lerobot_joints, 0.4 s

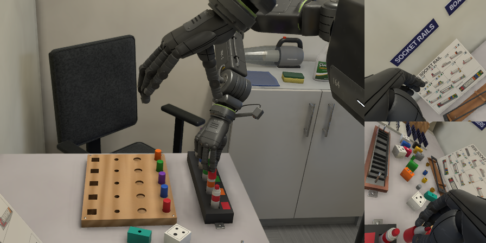R joints 82 52 -118 129 32 -40 51, 381 -92 145, 0 0 -100, 62 79 0, 9, tips 13 26 104, 20 47 105, 6 48 106, -8 34 53, -18 33 48. L joints -23 132 35 106 103 -55 45, 529 266 486, 0 0 -100, -100 0 0, 81, tips 13 10 103, 18 -89 104, 3 -90 105, -11 -90 102, -24 -88 86. Torso joints 828. Base. Camera 621 836 720, -15 -89 -43, -99 13 7
{"right_j1.pos": 81.8, "right_j2.pos": 52.0, "right_j3.pos": -117.7, "right_j4.pos": 129.3, "right_j5.pos": 32.0, "right_j6.pos": -39.5, "right_j7.pos": 51.3, "right_grip.pos": 12, "right_thumb_x.pos": 12.7, "right_thumb_y.pos": 25.7, "right_thumb_z.pos": 104.4, "right_index_x.pos": 20.2, "right_index_y.pos": 46.9, "right_index_z.pos": 105.1, "right_middle_x.pos": 5.8, "right_middle_y.pos": 48.4, "right_middle_z.pos": 105.9, "right_ring_x.pos": -8.4, "right_ring_y.pos": 33.6, "right_ring_z.pos": 53.4, "right_little_x.pos": -17.6, "right_little_y.pos": 32.6, "right_little_z.pos": 48.4, "left_j1.pos": -23.2, "left_j2.pos": 131.9, "left_j3.pos": 34.7, "left_j4.pos": 106.3, "left_j5.pos": 102.5, "left_j6.pos": -54.8, "left_j7.pos": 44.6, "left_grip.pos": 100, "left_thumb_x.pos": 12.6, "left_thumb_y.pos": 10.3, "left_thumb_z.pos": 103.3, "left_index_x.pos": 17.8, "left_index_y.pos": -89.0, "left_index_z.pos": 104.3, "left_middle_x.pos": 3.4, "left_middle_y.pos": -89.5, "left_middle_z.pos": 105.2, "left_ring_x.pos": -10.6, "left_ring_y.pos": -90.1, "left_ring_z.pos": 102.1, "left_little_x.pos": -23.7, "left_little_y.pos": -87.9, "left_little_z.pos": 85.7, "t1.pos": 828.1, "forward.pos": 0.0, "left.pos": 0.0, "turn_left.pos": 0.0}

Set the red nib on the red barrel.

{"right_j1.pos": 81.9, "right_j2.pos": 50.2, "right_j3.pos": -120.3, "right_j4.pos": 129.1, "right_j5.pos": 32.3, "right_j6.pos": -35.7, "right_j7.pos": 46.7, "right_grip.pos": 0, "right_thumb_x.pos": 12.8, "right_thumb_y.pos": 28.8, "right_thumb_z.pos": 103.7, "right_index_x.pos": 19.9, "right_index_y.pos": 45.7, "right_index_z.pos": 104.7, "right_middle_x.pos": 5.8, "right_middle_y.pos": 47.1, "right_middle_z.pos": 105.4, "right_ring_x.pos": -8.4, "right_ring_y.pos": 33.7, "right_ring_z.pos": 53.8, "right_little_x.pos": -17.3, "right_little_y.pos": 32.7, "right_little_z.pos": 48.3, "left_j1.pos": -23.2, "left_j2.pos": 131.9, "left_j3.pos": 34.7, "left_j4.pos": 106.3, "left_j5.pos": 102.6, "left_j6.pos": -54.8, "left_j7.pos": 44.6, "left_grip.pos": 100, "left_thumb_x.pos": 12.6, "left_thumb_y.pos": 10.3, "left_thumb_z.pos": 103.3, "left_index_x.pos": 17.8, "left_index_y.pos": -89.0, "left_index_z.pos": 104.3, "left_middle_x.pos": 3.4, "left_middle_y.pos": -89.5, "left_middle_z.pos": 105.2, "left_ring_x.pos": -10.6, "left_ring_y.pos": -90.1, "left_ring_z.pos": 102.1, "left_little_x.pos": -23.7, "left_little_y.pos": -87.9, "left_little_z.pos": 85.7, "t1.pos": 827.9, "forward.pos": 0.0, "left.pos": 0.1, "turn_left.pos": 0.0}
